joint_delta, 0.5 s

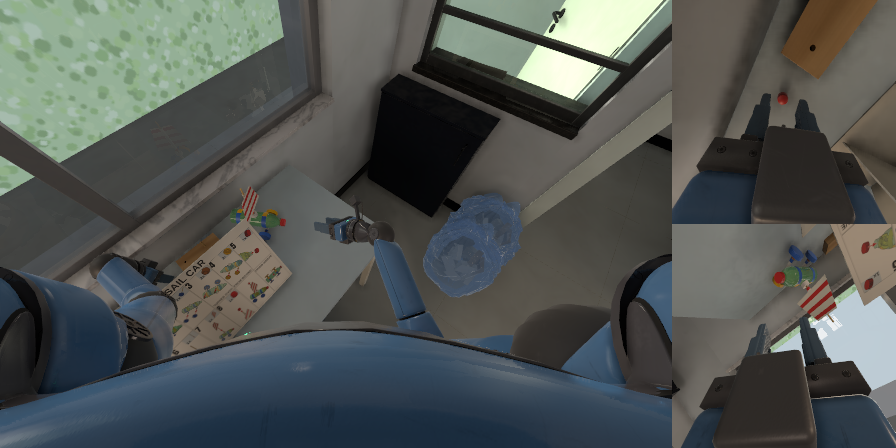R joints -16 -5 101 44 -55 158, 491 33 211, 45 72 -53, -56 69 46, 44. L joints 59 27 46 10 -72 -83, 371 622 46, 16 -7 -98, -37 -93 0, 37. Torso joints 794. Base. Camera 95 -1 941, 48 -1 -88, -2 -100 0

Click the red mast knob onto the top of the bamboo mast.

L495554343506602485500 B500500500
